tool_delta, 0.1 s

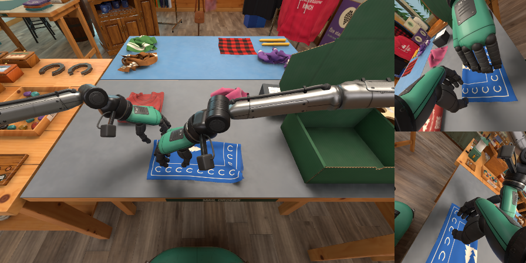R -65 427 240, -1 100 0, -100 -1 9, 36, tips 15 21 124, 21 73 125, 4 72 125, -13 73 122, -27 74 109. L -137 433 339, 2 100 1, -93 2 -37, 36, tips 15 -21 124, 21 -72 125, 4 -72 125, -13 -73 122, -27 -74 109. Base. Head 0 43. Camera 498, 0 76 65, 100 0 0

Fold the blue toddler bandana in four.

R505527507499500496500t500500500i500499499m500500500r500500500l500500500 L497495509500500515501t500500500i500500500m500500500r500500500l500500500 B500500500
